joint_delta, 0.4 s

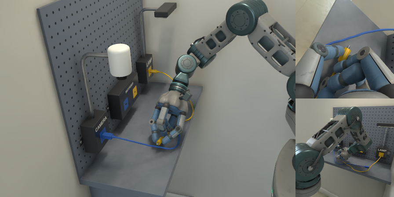R joints 71 -54 46 99 -61 29 24, 524 -9 859, 8 77 -63, 99 -11 0, 11, tips 0 -15 158, -14 0 131, 0 15 161, 23 0 97. Torso joints 536. Base. Camera 208 717 1464, 38 -78 -50, -91 -40 -7

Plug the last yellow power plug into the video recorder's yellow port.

R537481435577558415553489t500504498i497500498m500493497r500500502 B500500500
